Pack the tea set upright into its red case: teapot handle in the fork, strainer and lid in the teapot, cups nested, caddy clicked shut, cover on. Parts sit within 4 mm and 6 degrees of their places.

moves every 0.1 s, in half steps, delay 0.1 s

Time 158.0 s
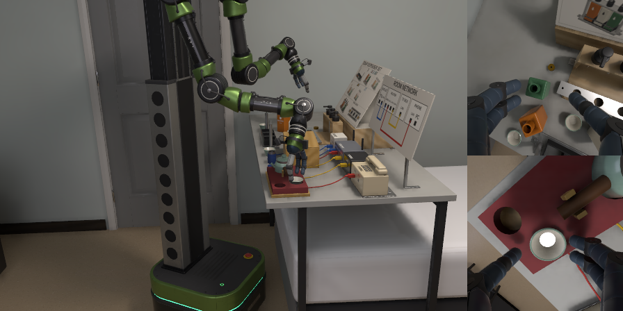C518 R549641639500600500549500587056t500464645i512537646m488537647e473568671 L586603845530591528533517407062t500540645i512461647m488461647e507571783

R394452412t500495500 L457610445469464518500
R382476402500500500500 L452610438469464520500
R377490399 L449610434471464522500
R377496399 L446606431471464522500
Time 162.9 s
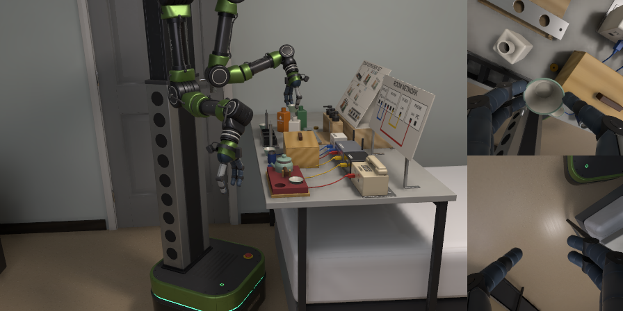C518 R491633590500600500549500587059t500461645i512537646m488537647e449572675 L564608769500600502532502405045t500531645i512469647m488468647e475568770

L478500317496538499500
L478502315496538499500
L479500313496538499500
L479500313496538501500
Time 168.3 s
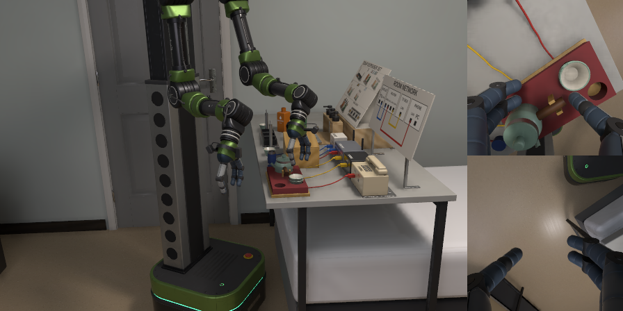C518 R491633590500600500549499587059t500461645i512537646m488537647e449572675 L557632661507599490437497422062t500540645i512461647m488462647e515567751

L539454684488512480500
L539458684492512477500
L535460685494510477500
L532460683497510474500
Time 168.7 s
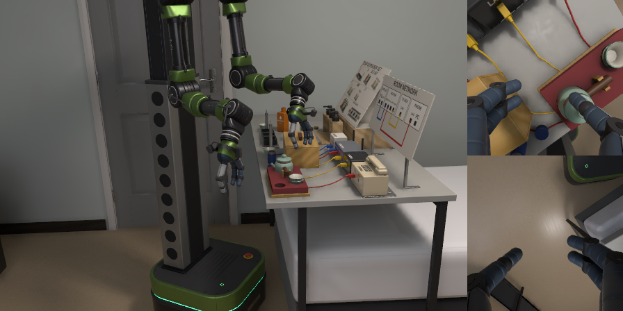C518 R491633590500600500549499587059t500461645i512537646m488537647e449572675 L563626688517597483432499426062t500540645i512461647m488461647e503571771

L532462683503510471500
L530464684508518468500
L530466684516528466500
L528468684526538465500
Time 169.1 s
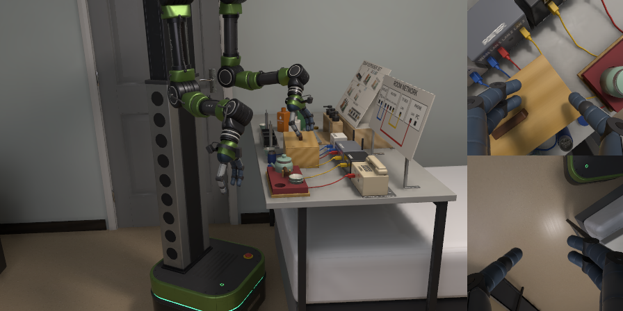C518 R491633590500600500549500587059t500461645i512537646m488537647e449572675 L568620716531594483427511432062t500540645i512461647m488461647e489571780

L528468684534544465500
L526470684542548466500
L524470685547548467500
L518472686551548470500
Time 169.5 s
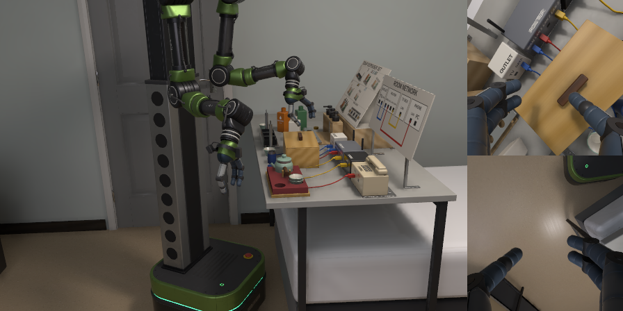C518 R491633590500600500549500587059t500461645i512537646m488537647e449572675 L574614748546588491418539459062t500540645i512461647m488461647e480570779

L513474687556546473500
L504478686559544481500
L496482688563544488500
L486488688564544502500
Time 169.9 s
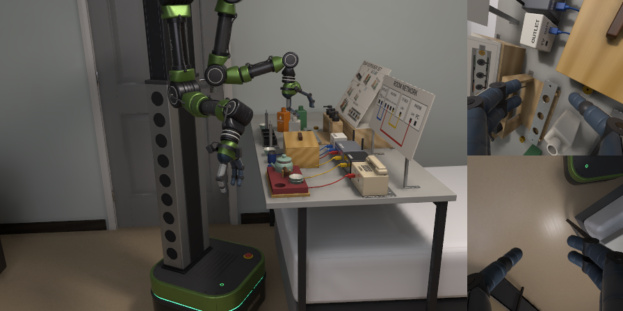C518 R491633590500600500549500587059t500461645i512537646m488537647e449572675 L575611776555583504417555494062t500540645i512461647m488461647e474568775

L478492687562542515500
L466496686554534527500
L453502682545526532500
L440508678536520538500
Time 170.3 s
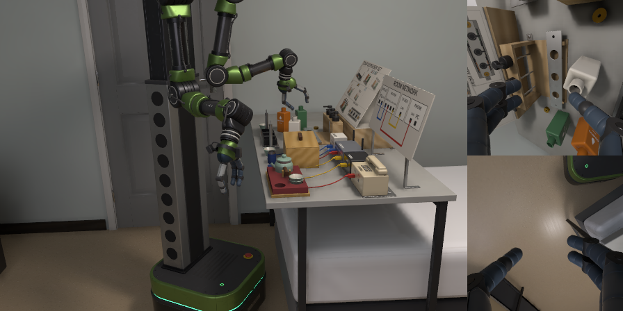C518 R491633590500600500549500587059t500461645i512537646m488537647e449572675 L572610801549586516414546521062t500540645i512461647m488461647e477569769

L427514674528516540500
L414520669520514543500
L402524663514514542500
L395528658510516541500
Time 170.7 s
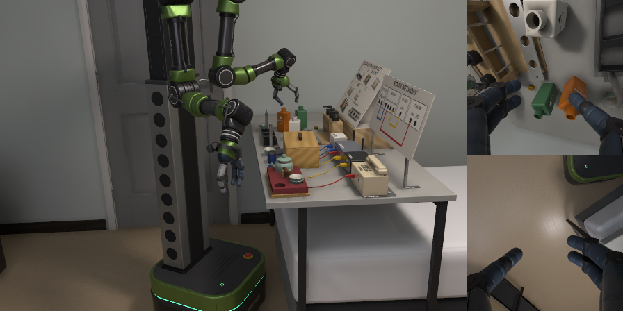C518 R491633590500600500549500587059t500461645i512537646m488537647e449572675 L560613827533592523409524533062t500540645i512461647m488461647e484570766

L393532656503518540500
L392540652497518537500
L395552648492518534500
L406578629487518531500
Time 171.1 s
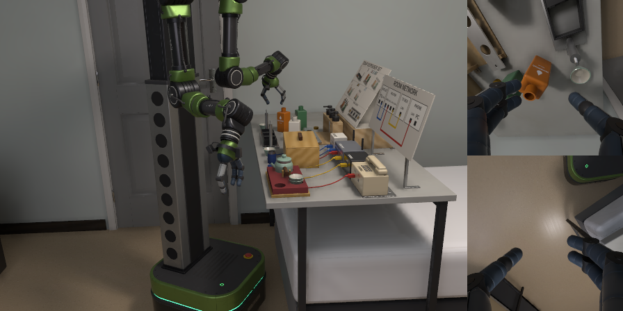C518 R491633590500600500549500587059t500461645i512537646m488537647e449572675 L544619849517597519410507542062t500540645i512461647m488461647e493571768

L422604606484518525500
L447616573483514519500
L467610543485508515500
L484578521
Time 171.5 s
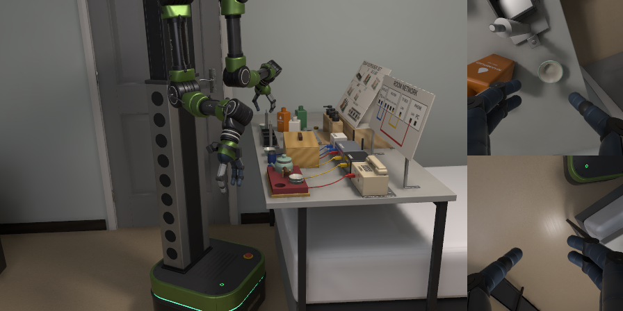C518 R491633590500600500549500587059t500461645i512537646m488537647e449572675 L534637863506599509413501549062t500540645i512461647m488461647e500572776

L493544507
L496518503
hold
hold
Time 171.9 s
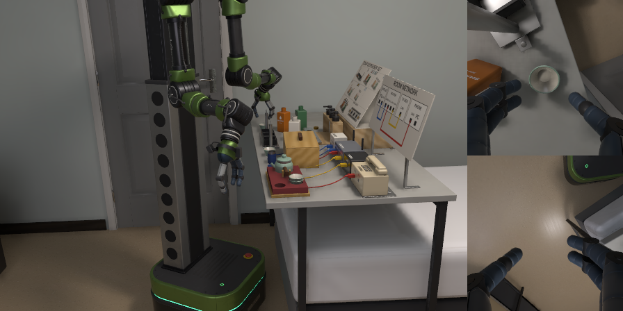C518 R491633590500600500549500587059t500461645i512537646m488537647e449572675 L533640864504600508413500549062t500540645i512461647m488461647e501571778

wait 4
L498500498
hold
hold
L498518498
L498534498
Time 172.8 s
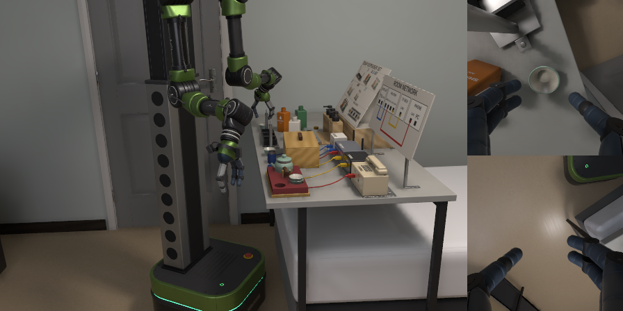C518 R491633590500600500549500587059t500461645i512537646m488537647e449572675 L533641864504600508413500549062t500540645i512461647m488461647e501571778

L498548498
L498552498
L498546498
L498538500t500496500i500504500m500504500
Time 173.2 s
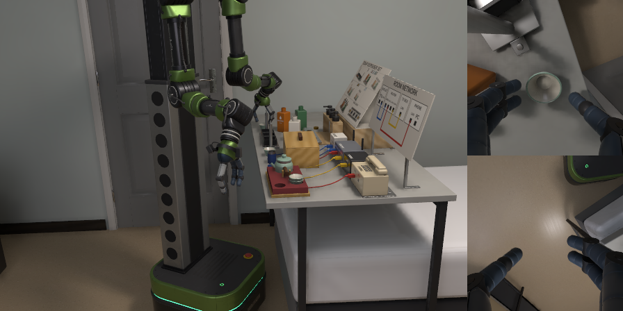C518 R491633590500600500549500587059t500461645i512537646m488537647e449572675 L533648863504600508413500549062t500540645i512461647m488461647e502571779

L498524500t500495500i500505500m500505500
Lt500495500i500505500m500505500
Lt500495500i500505500m500505500
Lt500495500i500505500m500505500
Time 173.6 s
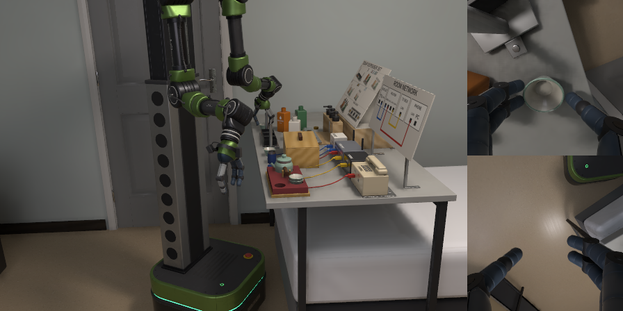C518 R491633590500600500549500587059t500461645i512537646m488537647e449572675 L533651863504600508413500549050t500534645i512467647m488467647e502571780

Lt500495500i500505500m500505500
Lt500499500i500501500m500501500
Lt500495499i500503499m500504499
Lt500491498i500506499m500507499
Lt500488497i500509498m500509498
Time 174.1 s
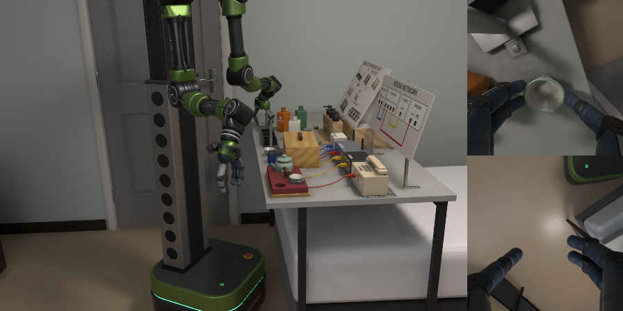C518 R491633590500600500549500587059t500461645i512537646m488537647e449572675 L533651863504600508413500549047t500532645i512468647m488468647e502571780

L498494500
L498466500i500509498m500510498
L500428498
L503382493500502498500
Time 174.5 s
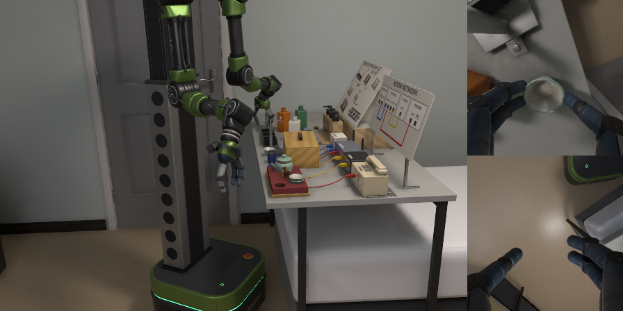C518 R491633590500600500549500587059t500461645i512537646m488537647e449572675 L533646863504600508413500549046t500531645i512469646m488468647e502571779

L508348488500504498500
L519330472500518498500
L532328451500532500500
L551346423500546500500
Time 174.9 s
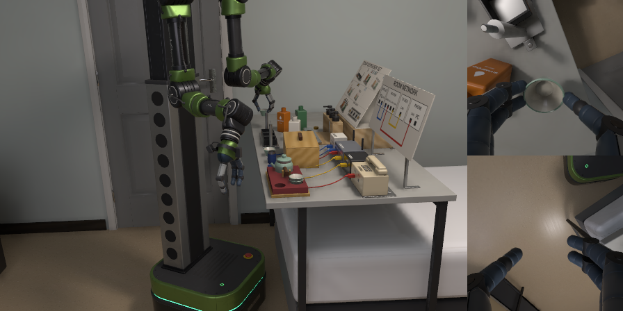C518 R491633590500600500549500587059t500461645i512537646m488537647e449572675 L535624860506600508416500555046t500531645i512469646m488468647e499572775

L568370396502554500500
L584406372500556498500
L595440356500558498500
L595468344500558498500
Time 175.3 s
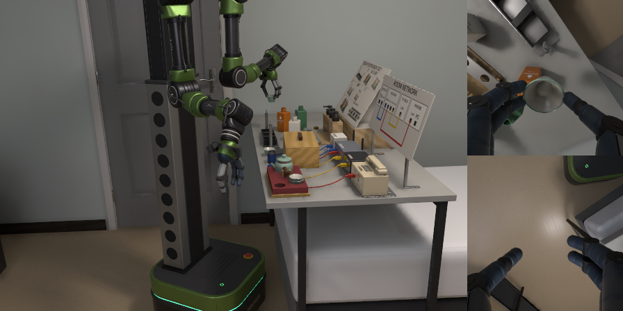C518 R491633590500600500549500587059t500461645i512537646m488537647e449572675 L549606840508599507438499578046t500531645i512469646m488468647e493571769

L591486334500560498500
L577496327499560496500
L564500319497560496500
L547500314497558496500
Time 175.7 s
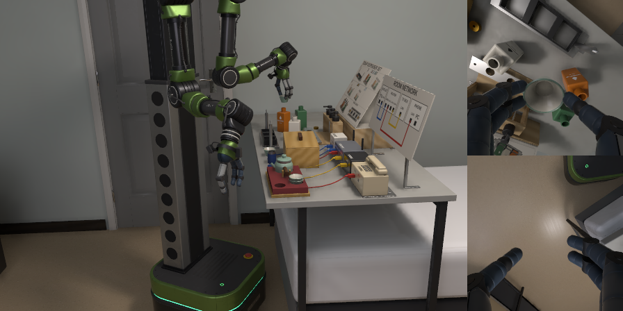C518 R491633590500600500549500587059t500461645i512537646m488537647e449572675 L561605817510599505461499592046t500531645i512469646m488468647e483570768

L534500311497558496500
L521500309495558497500
L511502309495560497500
L501500309495560497500
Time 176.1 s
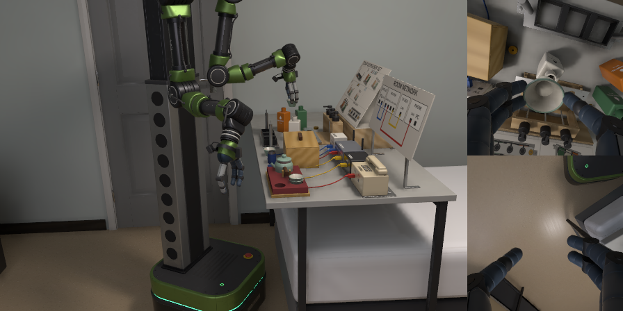C518 R491633590500600500549500587059t500461645i512537646m488537647e449572675 L566605788512599502490500600046t500531645i512469646m488468647e476569776

L493502308496560499500
L484502308496558499500
L480502308496558499500
L478502307496558499500
